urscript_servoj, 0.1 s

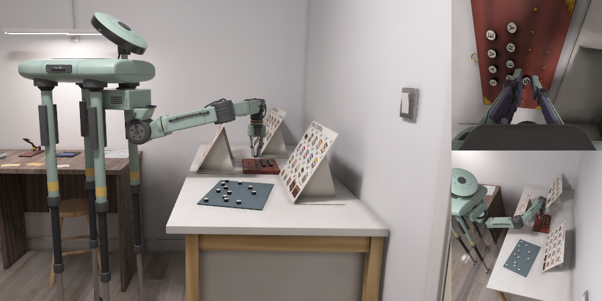R joints -7 104 -94 77 105 -90 151, 647 427 74, -1 -1 -100, -93 -37 1, 16. Torso joints 609. Base. Camera 1022 -1515 462, -26 95 -19, 96 27 1
servoj([-0.1178, 1.8140, -1.6337, 1.3360, 1.8274, -1.5767, 2.6348])
rq_move(221)
set_torso([0.609])
set_base([0.000, 0.000, 0.0000])

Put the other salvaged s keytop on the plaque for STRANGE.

servoj([-0.2593, 1.7969, -1.6599, 1.2007, 1.8163, -1.5678, 2.7266])
rq_move(236)
